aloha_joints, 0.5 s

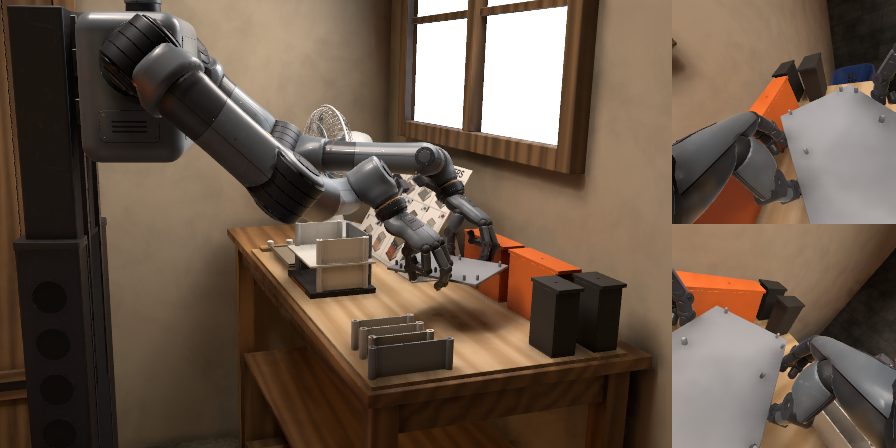R joints 46 22 -73 88 14 -93 126, 574 -9 862, 13 13 -98, 68 -74 -1, 50, tips 16 14 124, 27 80 125, 6 80 124, -13 40 67. L joints 40 25 -30 65 57 -57 -9, 690 129 865, -11 -15 -98, -84 55 1, 50, tips 17 -14 124, 27 -80 125, 6 -80 124, -13 -40 67. Torso joints 725. Base. Camera 289 -1361 1262, 8 97 -21, 100 -8 1
[0.705, 0.432, -0.529, 1.141, 0.988, -0.989, -0.158, 0.52, 0.017, -0.014, 0.124, 0.027, -0.080, 0.125, 0.006, -0.080, 0.124, -0.013, -0.040, 0.067, 0.800, 0.378, -1.270, 1.536, 0.246, -1.628, 2.199, 0.52, 0.016, 0.014, 0.124, 0.027, 0.080, 0.125, 0.006, 0.080, 0.124, -0.013, 0.040, 0.067, 0.725, 0.000, 0.000, 0.000]

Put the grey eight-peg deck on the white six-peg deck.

[0.704, 0.419, -0.533, 1.118, 1.000, -0.978, -0.182, 0.52, 0.019, -0.013, 0.124, 0.027, -0.079, 0.125, 0.006, -0.080, 0.125, -0.013, -0.040, 0.067, 0.802, 0.367, -1.278, 1.510, 0.241, -1.602, 2.203, 0.52, 0.021, 0.014, 0.124, 0.027, 0.080, 0.125, 0.006, 0.080, 0.124, -0.013, 0.040, 0.067, 0.756, 0.000, 0.000, 0.000]
